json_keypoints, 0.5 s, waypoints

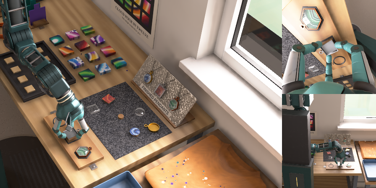R 158 -329 41, 0 0 -100, -62 78 0, 43, tips 0 -31 152, 24 14 151, -27 16 152. Base. Camera -185 -1383 1300, 36 62 -69, 90 -44 7
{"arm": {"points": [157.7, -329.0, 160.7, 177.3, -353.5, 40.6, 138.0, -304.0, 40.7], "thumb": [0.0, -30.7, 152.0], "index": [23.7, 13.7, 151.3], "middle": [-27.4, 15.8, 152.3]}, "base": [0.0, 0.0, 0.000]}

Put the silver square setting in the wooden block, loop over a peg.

{"arm": {"points": [157.6, -328.4, 153.1, 172.7, -347.2, 33.1, 142.3, -309.6, 33.1], "thumb": [0.0, -24.0, 149.9], "index": [19.2, 11.2, 149.4], "middle": [-19.4, 7.8, 149.3]}, "base": [0.0, 0.0, 0.001]}
